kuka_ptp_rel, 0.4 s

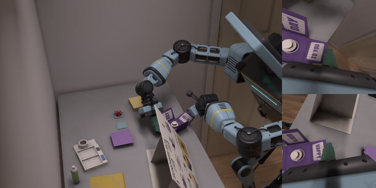R joints -51 136 68 75 142 -60 87, 611 -207 846, 0 66 -75, 97 20 17, 0. L joints 113 -5 -91 92 -106 49 25, 386 -254 841, -1 -66 -75, -96 -19 18, 0. Torso joints 327. Base. Camera 1202 981 1993, -32 -75 -58, -91 41 -3

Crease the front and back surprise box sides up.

R: PTP_REL {A1 -3.04, A2 4.89, A3 -0.32, A4 -8.58, A5 2.26, A6 -4.86, A7 -0.78}
L: PTP_REL {A1 -0.50, A2 -1.03, A3 -3.25, A4 2.14, A5 -8.48, A6 -0.21, A7 4.92}
